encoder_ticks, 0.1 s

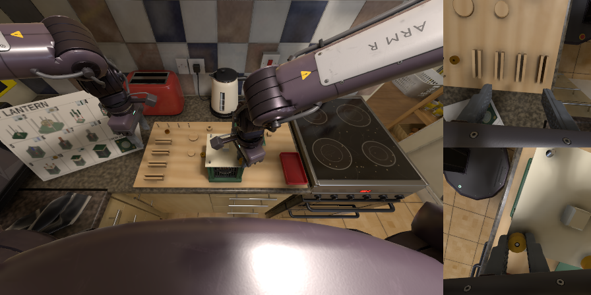R joints 137 19 -127 128 -48 24 -100, 353 -68 190, 0 0 -100, 91 40 0, 22. L joints 141 51 -139 117 -71 23 56, 433 273 223, 0 0 -100, -100 0 0, 66. Torso joints 840. Base. Head 0 57. Camera 125 2 628, 54 0 -84, 0 -100 0
3605,2259,600,3505,1496,2316,907,22,3655,2626,465,3377,1237,2315,2690,66,840,0,0,2048,2049,2699

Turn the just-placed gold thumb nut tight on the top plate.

3570,2279,632,3499,1451,2305,1188,12,3655,2627,465,3377,1237,2315,2690,66,840,0,0,2048,2050,2699
